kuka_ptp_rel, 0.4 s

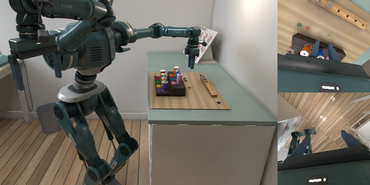R joints 122 -11 85 94 57 98 92, 340 -486 338, 0 0 -100, 0 -100 0, 110. L joints 66 86 -61 99 -90 95 -123, 386 489 140, 0 -1 -100, 70 -71 1, 29. Torso joints 373. Base. Camera 934 -822 568, -54 74 -40, 81 59 0

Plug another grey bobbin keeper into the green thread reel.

R: PTP_REL {A1 -0.03, A2 0.01, A3 0.03, A4 0.08, A5 0.04, A6 -0.07, A7 -0.06}
L: PTP_REL {A1 3.00, A2 -10.00, A3 -5.91, A4 -22.46, A5 -4.32, A6 -4.01, A7 -13.02}
